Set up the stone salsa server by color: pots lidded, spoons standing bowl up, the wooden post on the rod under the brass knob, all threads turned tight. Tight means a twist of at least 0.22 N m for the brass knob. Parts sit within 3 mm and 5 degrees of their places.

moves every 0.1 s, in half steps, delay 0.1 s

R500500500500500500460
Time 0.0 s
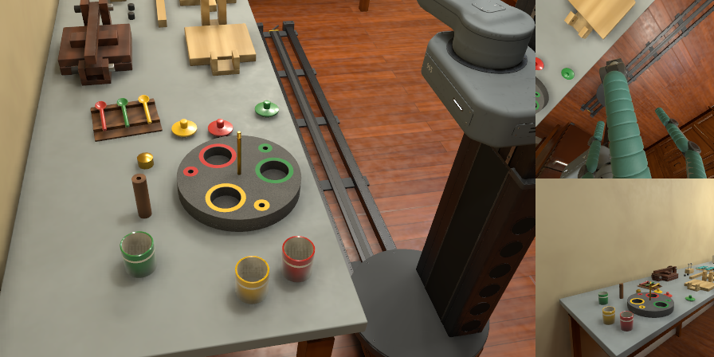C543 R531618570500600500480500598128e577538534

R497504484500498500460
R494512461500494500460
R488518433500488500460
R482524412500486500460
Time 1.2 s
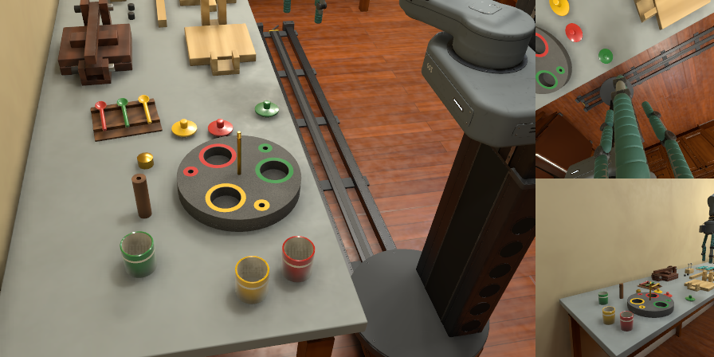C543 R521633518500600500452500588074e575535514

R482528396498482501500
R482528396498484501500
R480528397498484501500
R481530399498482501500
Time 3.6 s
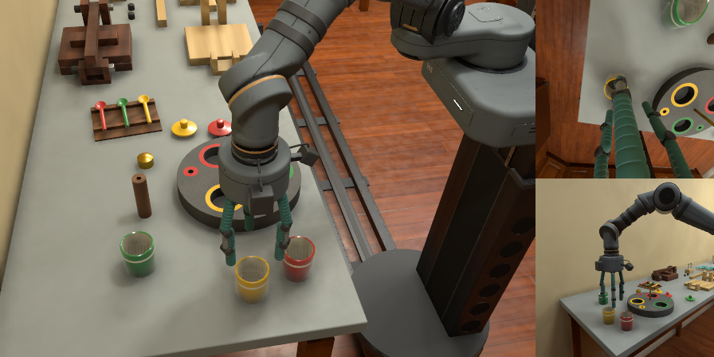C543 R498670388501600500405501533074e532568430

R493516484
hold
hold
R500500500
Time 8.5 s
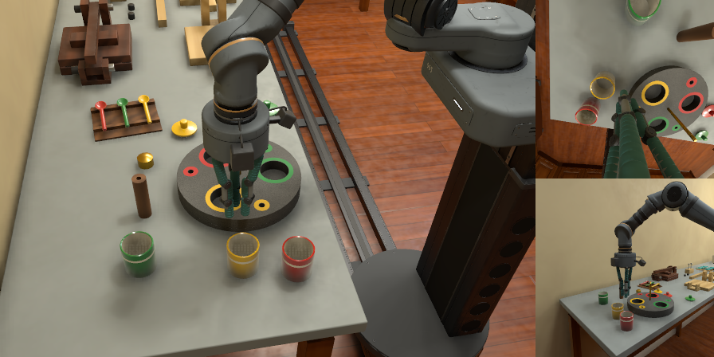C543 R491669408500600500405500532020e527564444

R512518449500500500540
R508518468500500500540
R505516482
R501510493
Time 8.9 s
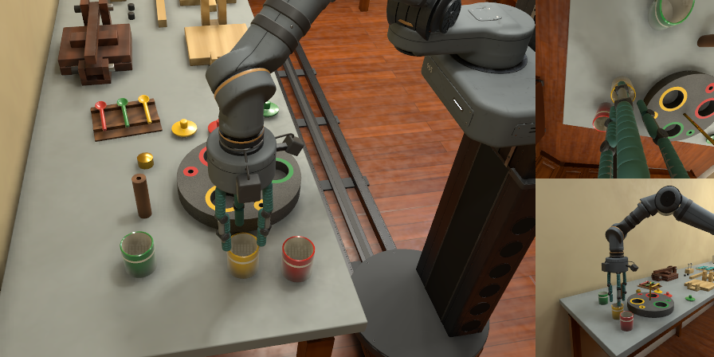C543 R494673398501600501405501531056e528569435

hold
hold
hold
R502516499498500501500
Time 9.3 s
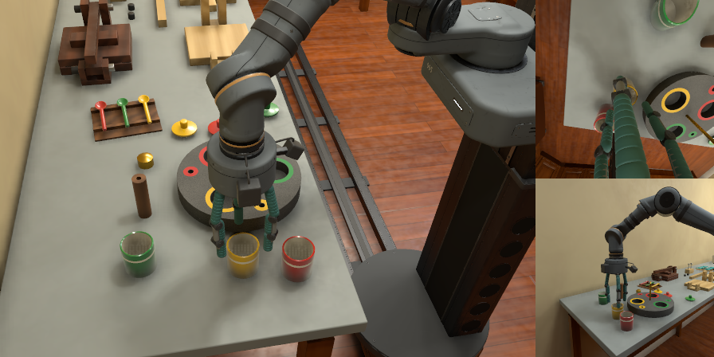C543 R494674397501600500405501531073e528570434

R502532499496500502500
R500536500
R498532501
R500518500
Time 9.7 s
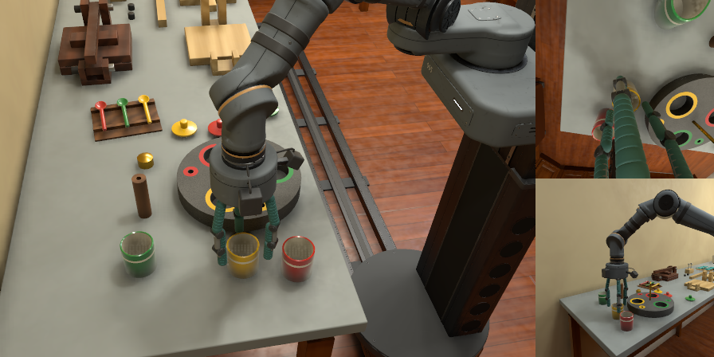C543 R494680397500600499405501531073e527572434

R500506500
hold
hold
R500500500500500500460
R500500500500500500460
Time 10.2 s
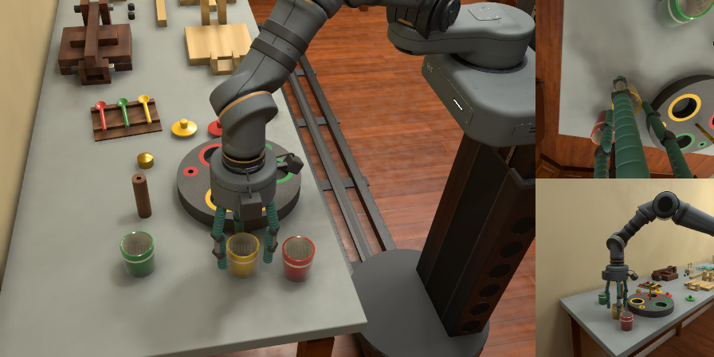C543 R494681397500600499405501532073e527573434

R500500500500500500460
R500500500500500500460
R500500500500500500460
R500500500500500500490
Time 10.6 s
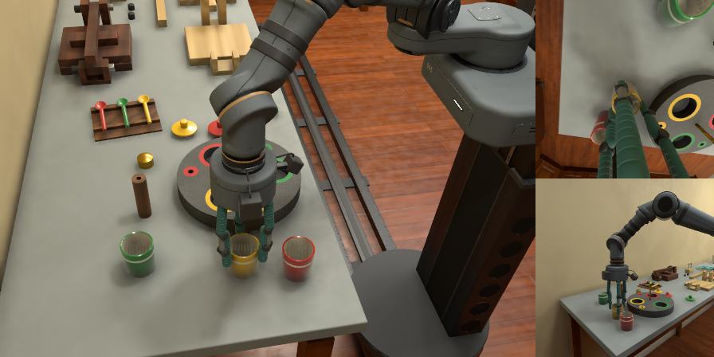C543 R494681397500600499405501532055e527573434

R500500500500500500490
R500500500500500500490
R499488503
R495470509
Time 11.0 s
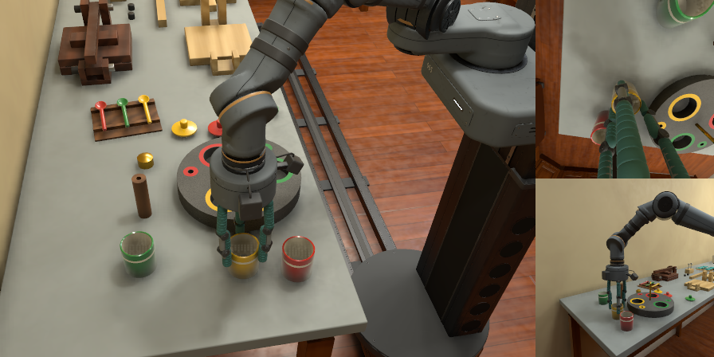C543 R494681397500600499405501532054e527573434

R488452523
R480440544
R477444565502500499500
R478458582
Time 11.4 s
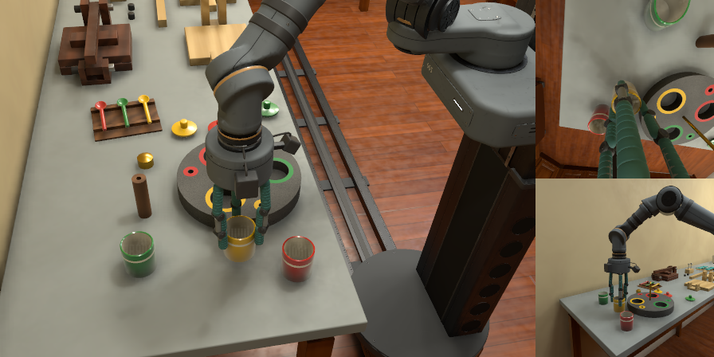C543 R492672402500600498405500531054e527567439

R481474590
R484484591502500499500
R483494584
R482510567
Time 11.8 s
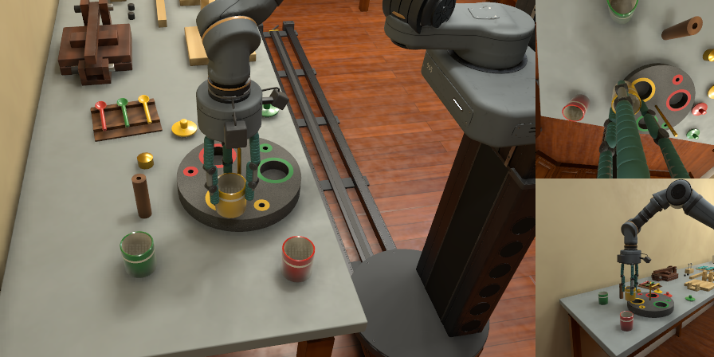C543 R487665421500600499405500531054e526560453

R485520544
R494524520502500499500
R498520505
hold
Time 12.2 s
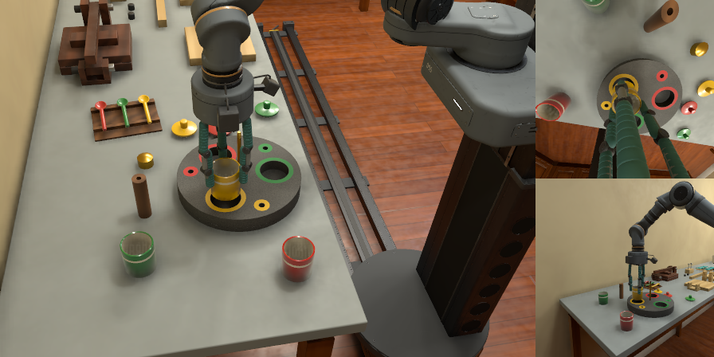C543 R484669432501600499405501531054e524561458

hold
hold
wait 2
R500502500
R498506501498500501500
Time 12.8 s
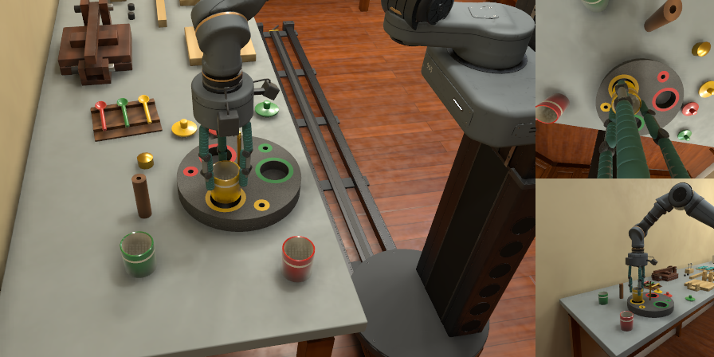C543 R484670432500600500405500531054e523561458

R498508501
R500510500
R502510499
R500510500
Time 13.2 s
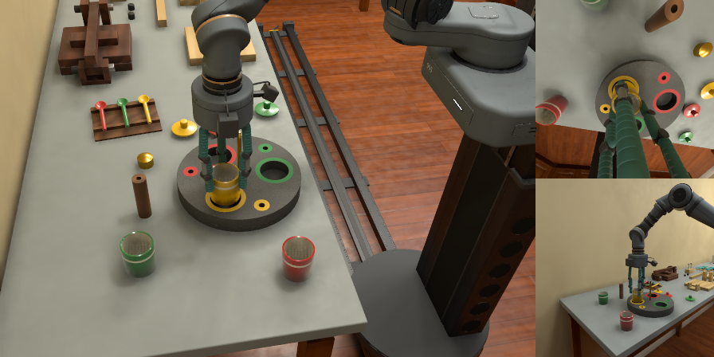C543 R484672432500600499405500531054e523562458

R500510500
R500510500
R500510500
R500512500
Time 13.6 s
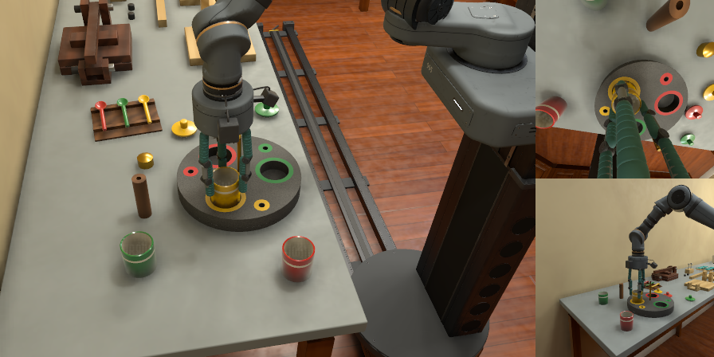C543 R484674431500600499405500531054e522563458

R500512500
R501510502
R500508500
R500510500
